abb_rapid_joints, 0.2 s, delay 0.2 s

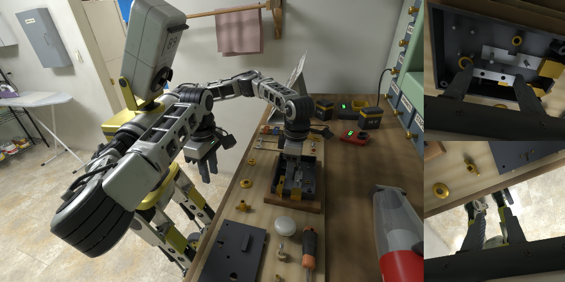R joints 114 50 -83 129 -61 100 -85, 294 -160 159, 0 0 -100, -22 -97 0, 30. L joints 100 7 -95 66 -77 92 -127, 500 5 70, -6 1 -100, -9 -100 0, 63. Torso joints 380. Base. Camera 491 -573 539, -33 79 -52, 94 31 -14
T_ROB_R: MoveAbsJ [114.2,50.1,-82.9,128.5,-61.4,99.6,-85.2], vmax, fine, tool0;
T_ROB_R: g_MoveTo 29.6;
T_ROB_L: MoveAbsJ [100.0,6.9,-95.4,65.7,-76.8,92.4,-126.8], vmax, fine, tool0;
T_ROB_L: g_MoveTo 63.2;
Set_torso [379.8];
Set_base [0.0,0.0,0.0];

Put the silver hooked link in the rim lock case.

T_ROB_L: MoveAbsJ [98.8,6.1,-95.6,63.4,-76.2,93.0,-128.2], vmax, fine, tool0;
T_ROB_L: g_MoveTo 53.2;
